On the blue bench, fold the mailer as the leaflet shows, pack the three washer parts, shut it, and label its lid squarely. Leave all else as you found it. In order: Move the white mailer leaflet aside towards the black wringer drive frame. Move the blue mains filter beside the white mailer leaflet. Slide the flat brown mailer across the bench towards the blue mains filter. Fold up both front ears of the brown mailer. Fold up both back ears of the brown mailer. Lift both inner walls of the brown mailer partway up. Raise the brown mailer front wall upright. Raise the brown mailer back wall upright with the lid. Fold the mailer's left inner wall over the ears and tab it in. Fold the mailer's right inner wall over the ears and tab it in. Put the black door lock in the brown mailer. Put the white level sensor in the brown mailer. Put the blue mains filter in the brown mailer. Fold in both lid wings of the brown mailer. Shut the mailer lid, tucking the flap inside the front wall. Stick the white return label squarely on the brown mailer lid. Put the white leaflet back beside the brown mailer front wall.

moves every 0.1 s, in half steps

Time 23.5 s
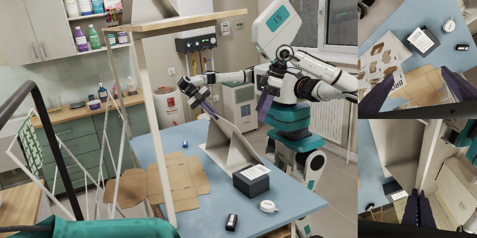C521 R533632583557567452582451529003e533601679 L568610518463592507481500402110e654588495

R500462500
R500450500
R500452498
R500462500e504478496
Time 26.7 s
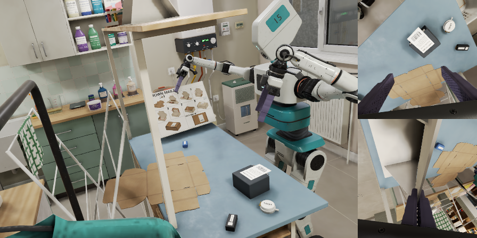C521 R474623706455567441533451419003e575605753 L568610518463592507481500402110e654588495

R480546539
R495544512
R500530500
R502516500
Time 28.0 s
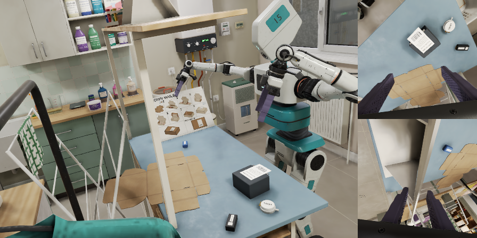C521 R473633709454567442532451419044e576606754 L568610518463592507481500402110e654588495

hold
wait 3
R515480517
R530456539 L496502502
R546430554 L480514509500496502500
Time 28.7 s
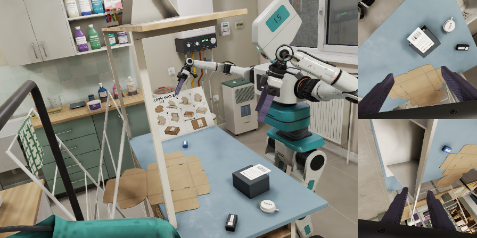C521 R476628713454567442532451419044e579606755 L568610518463592507481500402110e654588495

R554420546500498500500 L457530518500494502500
R539436484506492500500 L429548525500492502500
R518460415512482499500 L409560534500492504500
R502480376520470499500 L400568537500492504500
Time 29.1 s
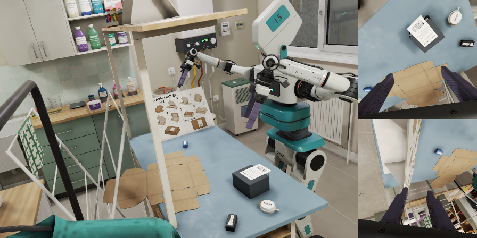C521 R484614710458569442538455419044e578605754 L554619524461592505487499401110e645586495

R496494370526462499520 L398568539500490506500e429486513
R494518372530458501500 L398568539500490506500e425488517
R495542380532454501500 L398568539500490506500
R495564390534452500500e427482435 L398568541500490506500
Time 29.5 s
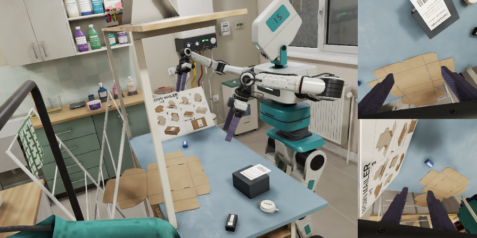C521 R484617682475582449562473427053e560600742 L531635533458591502494499400110e627584500

R495580398534452500500e435488433 L398568539500490506500
R496586402534450500500e434494423 L398566539500490508500
R498588404534450500500 L398568539500490508500
R498586404534452500500 L396568539500490506500
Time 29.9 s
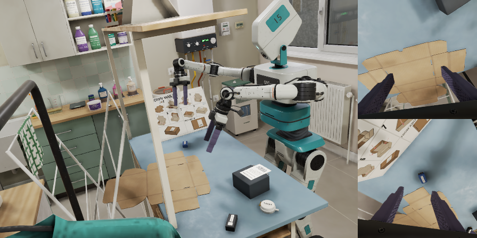C521 R483636660492594466586490451064e545599725 L509650541455589499502499400110e607587509

R496586404534454500500 L396568539500490506500
R496588404532454501500 L398568537500490506500e417536572
R496592410530458503500 L401572534500490506500e424540580
R497602432526464503500 L411574524500492506500
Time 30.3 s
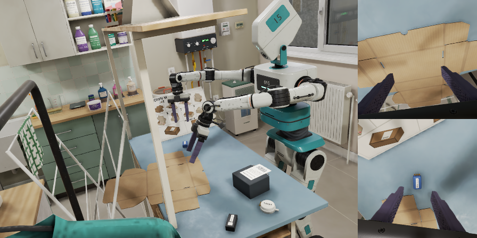C521 R482656639500599490598498482064e534601699 L487666550453588496509500400110e588595525

R498608456522470501500 L425576513498492506500
R499592478512482501500e494534460 L446564504
R500570494e500526494 L466546500
R500536502e500514506 L484522497
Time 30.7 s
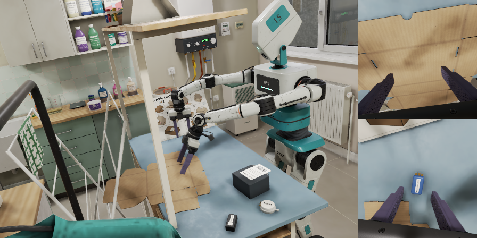C521 R482676633500600501600500497064e533608689 L474680552451587494513500401110e579607537

Re500502506 L496508498500500502500
hold
L500498498
hold
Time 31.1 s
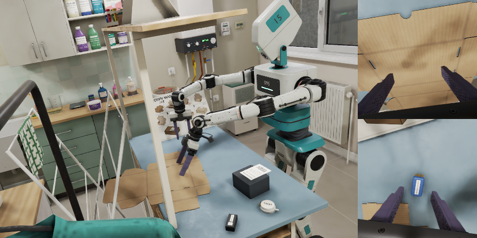C521 R482678634500600500600500497064e533609689 L474681551450587494513500401110e579608538

R500500500
hold
L500498502
hold
hold
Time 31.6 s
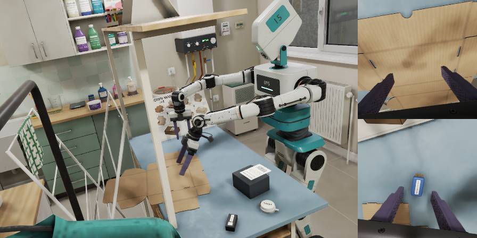C521 R482678634500600500600500497064e533609689 L474680552450587494513500401110e579608538

hold
R500526504500502500500
R500550508500504500500
R498556508
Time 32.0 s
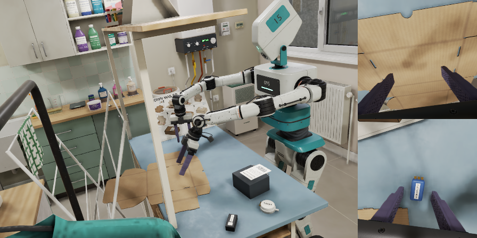C521 R482685635500600500600500495064e533611690 L474680552450587494513500401110e579608538

R498548504500500500460
R500532502500500500460 L500500500
R500516500500500500460
R500506500500500500471
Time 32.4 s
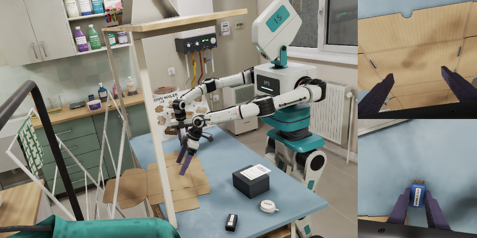C521 R482691635500600500600500495032e533615690 L474680552450587494513500401110e579608538

hold
hold
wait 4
R504478504
R515456511
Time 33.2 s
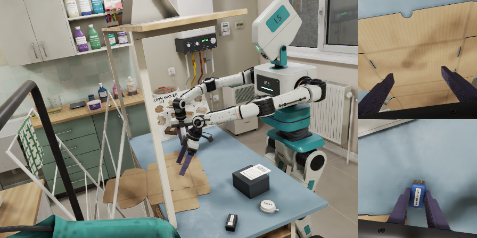C521 R482687635500600500600500495032e533615690 L474680552450587494513500401110e579608538

R544458538
R577476565e521480607
R592490578
R598496582
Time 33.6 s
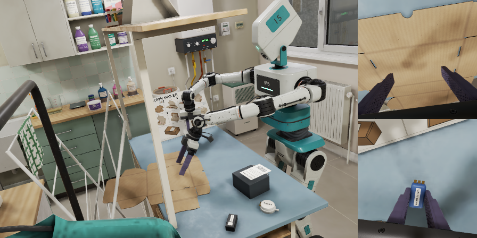C521 R499683650499600500600501495032e537611711 L474680552450587494512500401110e579608538

R602500583
R602502583
R600506584
R594512578e572496585
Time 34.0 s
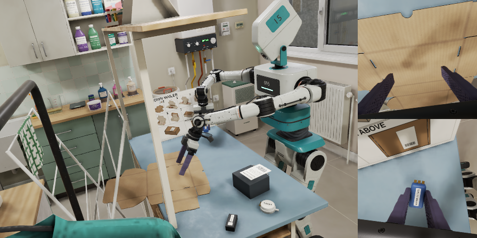C521 R521683668499600500600501495032e551611734 L474680552450587494513500401110e579608538

R566526553e553500556
R533538527e525504525
R510534510
R500520502500500500522
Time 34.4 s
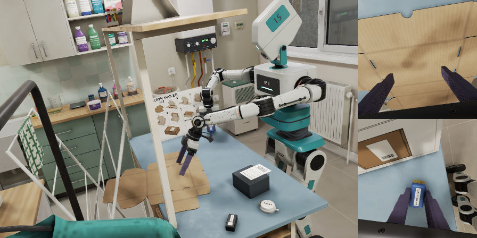C521 R527690673500600500600500495032e558611741 L474680552450587494513500401110e579608538

R500510500
hold
hold
hold
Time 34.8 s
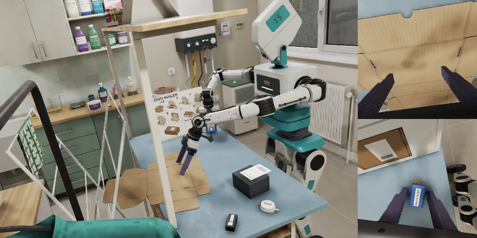C521 R527691673500600500600500495054e558612741 L474680552450587494513500401110e579608538

hold
hold
hold
R500484500 L500526502502500494500
R500466500 L500548502502500490500
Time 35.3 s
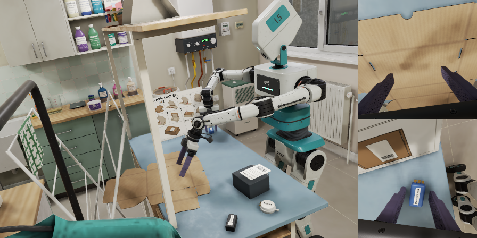C521 R528688673500600500600500495054e558612741 L474684552453588494513500401110e578609539

R500460500 L500546502
R500460500 L500530500
R500460498500504500500 L500520500
R500460496500508500500 L502516502
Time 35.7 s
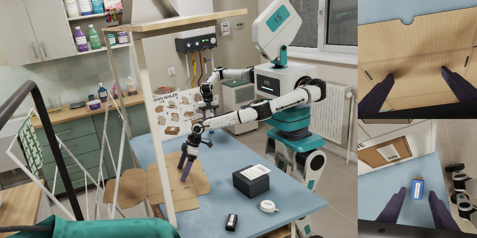C521 R528679673500600500600500493054e559609742 L474690552454589494513500401110e577614543

R500464490500518498500 L510512510500500498500
R497468482500528496500 L523512523502498492500
R497474474498534498500 L542512544501496486500
R499478468498538498500 L559514561503496482500e496480500
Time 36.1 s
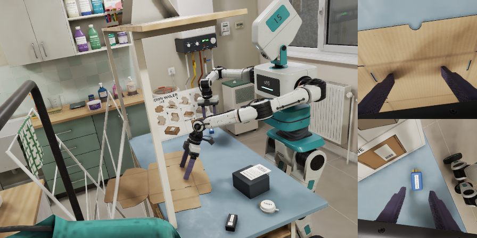C521 R527673668501600499596499471054e556608739 L479690557459591493515500401109e577612542

R496486466498540498500e477490477 L565514571505496478500e498486504
R496492462498542496500 L567514571505494476500e497488512
R496494460498544496500 L569514573505494478500e493486514
R498498460498544498500 L569512573503494480500
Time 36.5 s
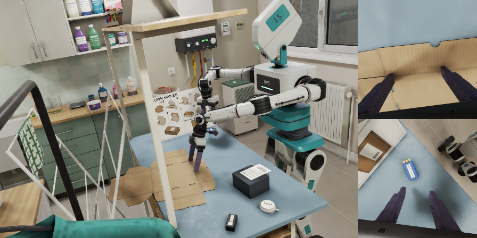C521 R527671660503600497581496442054e551605734 L492690571471596494521500402110e577608543

R498498460498544498500 L571512573505496482500
R496496460496544498500 L571512573503496486500
R496496462496542498500 L571512573504494490500
R496496462498540498500 L571512573504496494500e498488504
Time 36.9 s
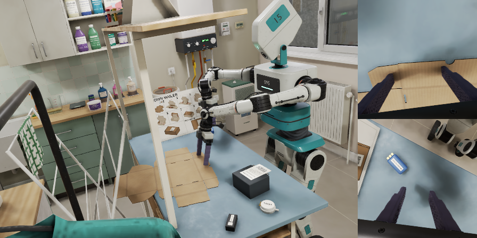C521 R526670650503600494555493417054e545606727 L507690587478597494525500403111e577604544

R496496462498540498500 L569512571502496494500e497486512
R496496464498538498500 L567510567502494496500e497488512
R499496470498534498500 L554510554502496496500e497492512
R499496478498530498500 L534506535
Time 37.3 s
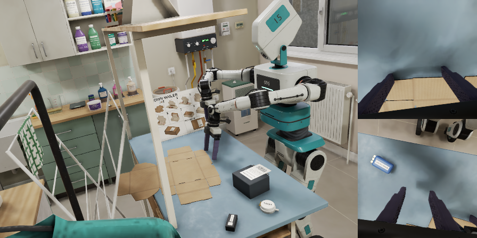C521 R526669644502600492533492406054e543605723 L517691597479598494528500404110e576602546

R500498490498518498500 L521504519
hold
hold
hold
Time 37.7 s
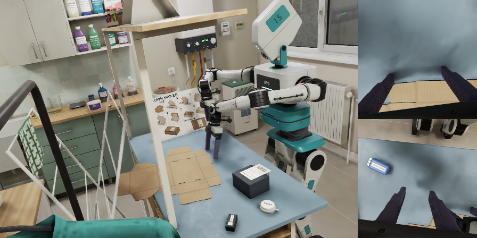C521 R526669643503600492528491404054e542605722 L518691598479598494528500404110e576601546

L504490504
L504472498502500498460
R500500500 L496456460504502496460
R498502494 L494456418506504492460
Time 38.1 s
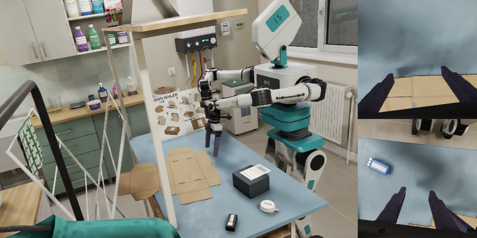C521 R526669643503600491528491404054e543605722 L518684593482598496527501404101e578599543

R481510473500502500500 L493472388506506490500e537492424
R462518452500506500500 L492488372506508490462e541498426
R449524434500508500500 L492496366508508490500
R441528425500506500500 L492498364508508490500
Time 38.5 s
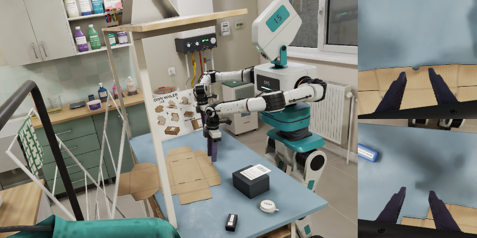C521 R517673632503600491524491403054e538607712 L517682564489599502522505403052e586599526

R438530419500506502500 L492498366506508490500
R438532419500508502500 L492498366506508490500e517512475
R442540423500508502500 L492504368506508490500
R451550432498508502500 L493514378504506492500
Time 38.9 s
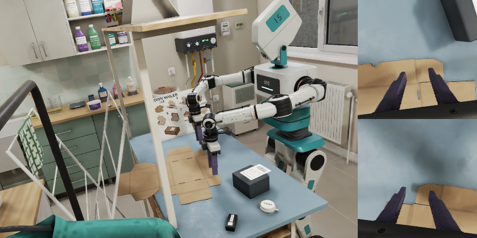C521 R503683613503600492518491402054e533612687 L515683532498600509516509402052e590605520

R470554455498506502500 L494534418502504496500
R487550479498506502500 L496550462
R496538492 L497542488
R498526498 L498526498
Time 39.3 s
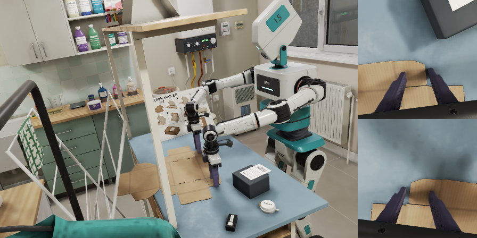C521 R501691610502600491515491402054e533617683 L514691527499600509516509402052e589610521

R500512500500500502500
L500504502
hold
hold
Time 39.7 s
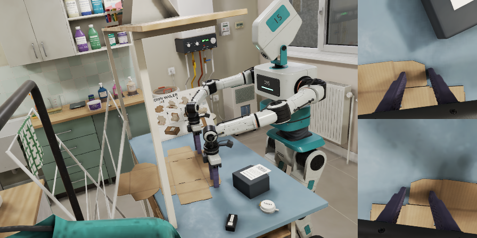C521 R501691610501600492516492402053e533616683 L514691527498600508515508402052e589610521

R501504488 L498502510
R505504478e501496484 L499502518
R511502485498500500497 L505500524
R518502505498498498500 L517500523502498500500
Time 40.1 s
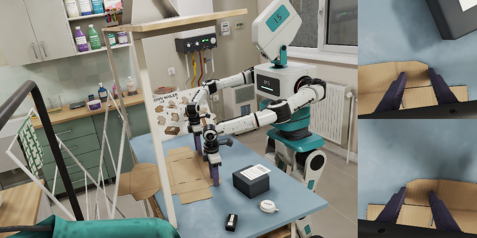C521 R502691608501600492516492402054e533616681 L515691530498600507516508402053e590610521

R527502527498496498500 L532500539
R536502540498496498500 L544500554502496500500
R542502550498494498500 L553500564502494500500
R544502554498492498500 L557500569504494500500
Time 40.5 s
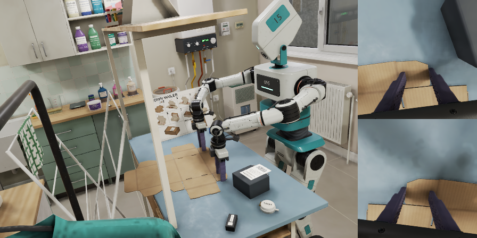C521 R509691618501600492520492402053e533616692 L525691539498600507519507402053e596608514

R547504556500494498500e504502540 L561500571504494498500e523476479
R549504556500494498500e513494565 L561500571504494498500e517474485
R549502556496494498500e517494569 L559500571504494500500
R549502556498494496500 L559500571504494500500
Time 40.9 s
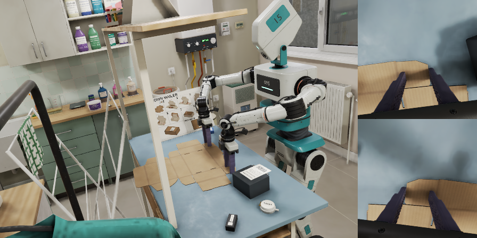C521 R518691630501600492524492403053e536614706 L538691553498600506524507403053e600603510

R546504552500494496500 L555500568506494500500
R540504544498494498500 L549500560506494500500
R533502533498496498500 L538500548504496498500
R525504523 L528500537504498498500
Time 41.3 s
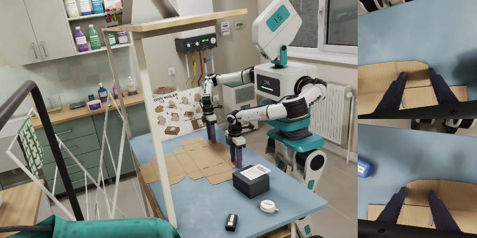C521 R525691640501600492528492404053e541614718 L548691563498600507528507404054e602602509

R514504509500498496500 L513500523
hold
hold
R504502492 L498500504
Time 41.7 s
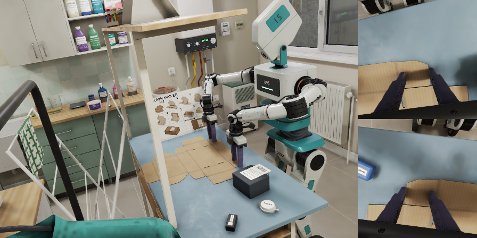C521 R526691640502600493528493404053e541614718 L549691564498600507528507404053e602602509

R501500486 L496498500
R501490484
R501478486496498500500
R503462484
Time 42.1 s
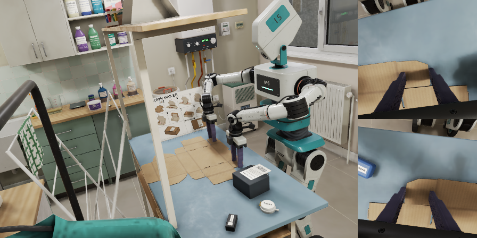C521 R526688639502600493529493404054e540614717 L549691563498600507528507404053e602602509

R507452478
R510446465492500498500
R516448453486500497500e493478486
R519456437476498493500
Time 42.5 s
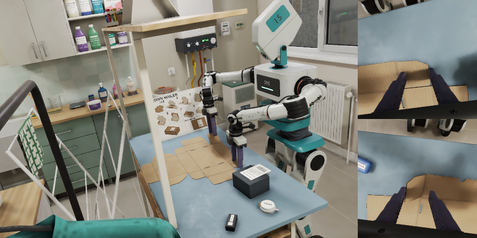C521 R527677632503599488528488405054e539609715 L549691563498600507528507404053e602602509

R523470425465498490500
R524494419461500488500
R523520423463500488478 L496500506
R517550441476500491500 Le500496500
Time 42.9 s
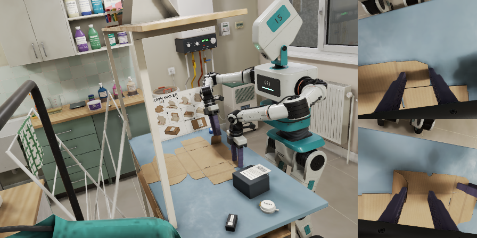C521 R532674616511593465526463411052e539612714 L549691563498600508528508404052e602603508

R510572465488500497500 L496500506502498500500
R509568472
R507564478
R503540488
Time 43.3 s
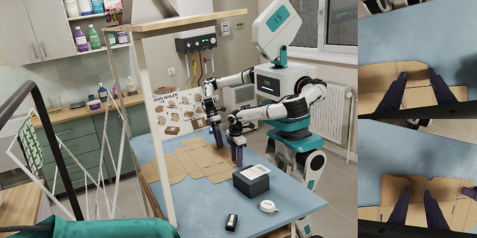C521 R534687611511592462526460412030e538620711 L548691564498600508529508405052e602602509

R502520494
hold
hold
hold
L496500506
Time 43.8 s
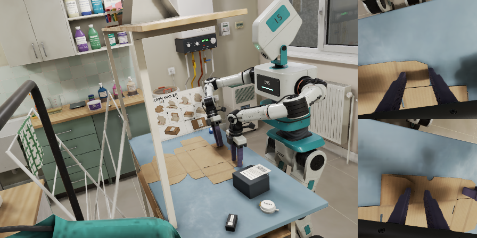C521 R534687611511592462526461412030e538620711 L548691564498600508529508405052e602602509

L492498510
L492490510
L492478510
L491464514
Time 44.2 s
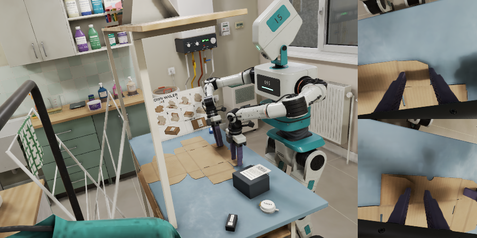C521 R534687611511592463526461412031e538620710 L548689564498600507529507405054e601601509

L489454523504500502500
L486448535508500504500
L482450547512500505500e494478508
L477458561522500507500
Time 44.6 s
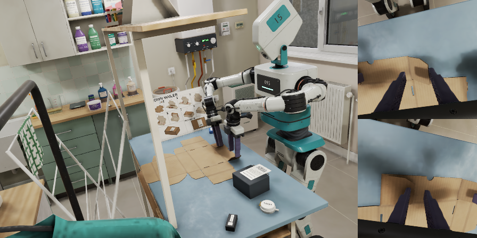C521 R534687611511592462526461412031e538620710 L547677570497599510530511405053e600596511

L473470571533502511500
L473494575539502512500
L473518573537500510478
L478546555524500507500
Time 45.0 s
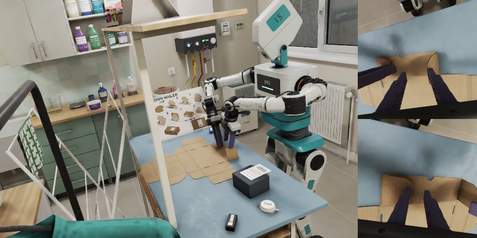C521 R534687611511592462526461412030e538620710 L541672586490594534527535411050e600600510

L486568535512500503500e486538509
L489564527e483532513
R502510494 L491548520e484524511
R498470496e502510500 L490486508e494492506
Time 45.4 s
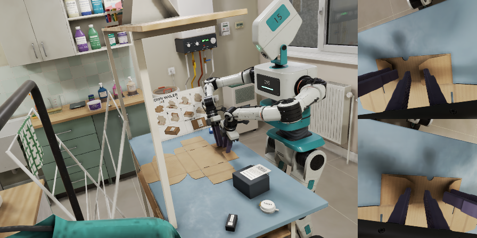C521 R534687611511592462526461412031e538620710 L539685593488592539527540412030e597608513

R486426499498500500500e496466504 L487430489498500502500e504462498
R447416512504500506500e492438494 L462424456490498504500e502456502
R405440524515500511522 L432452423480496505522e491466512
R379480529519500511500 L416490406474496505500e481480521
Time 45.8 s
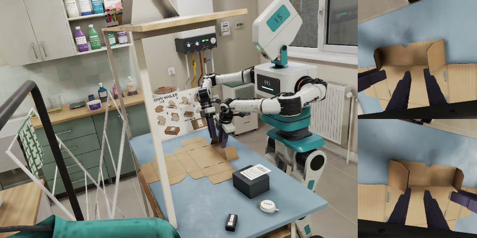C521 R523673613507594467528466410030e536611708 L531672584485594531527534410030e597600514

R367510532521502513500 L411518400472496507500e475494525
R367528534521502515500 L411532402472496507500e469504531
R369536534521502515500 L411536402472496507500e468510535
R369542534519502513500 L413540402476496507500e466518538
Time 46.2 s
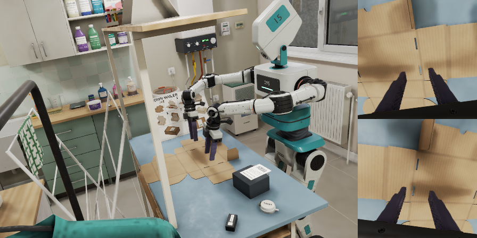C521 R494677620498598482529483406052e534610697 L511677562481597511529517406052e590600520

R375544532515502511500 L418544406480498507500
R407552524508500508500 L439554429
R443558515 L462558458494500502500
R472546505 L481544481
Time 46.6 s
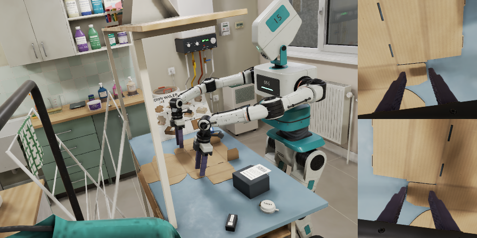C521 R473688626494599488530491405052e533615684 L498688546479598503529509405052e584608528

R490526500 L494524494
R498510500
hold
hold
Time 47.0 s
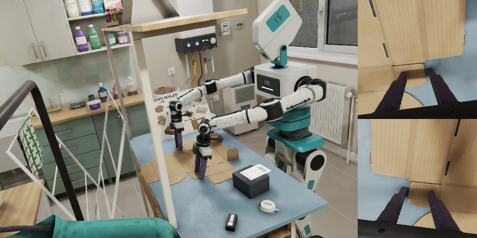C521 R472691626493599489530491405052e533616683 L497690546478597502529508405052e584610529

R502504492 L495502514
R503502484 L491500524
L493500522
R504502492 L496498508
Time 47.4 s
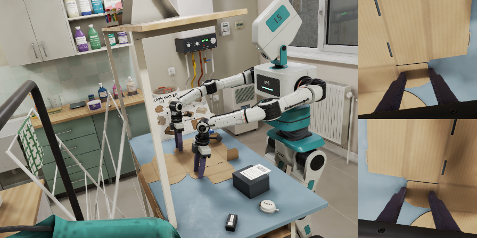C521 R472691625493599489529492405053e533616682 L496690548478598501529508405053e583610531

L496488508
R504502492498500500500 L496476508
L497464514
L495454520504500502500
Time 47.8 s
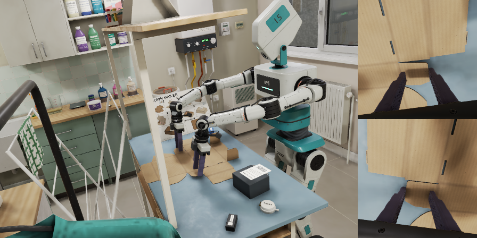C521 R472691625492599490529493405054e533616682 L496686549478598501529507405053e583608531

L489448533506500502500e498472508
L486448547512500503500e494476510
L481456561522500507500e496492504
L479470571532500509500e504504496
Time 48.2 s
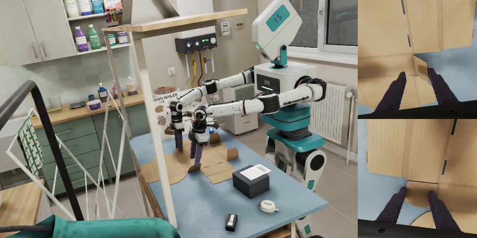C521 R472691625492599490529492405054e533616682 L493674557475597508530516406053e582603532

L475492577539502510500
L477518577537502510478
L483548557524500507500
L490572535
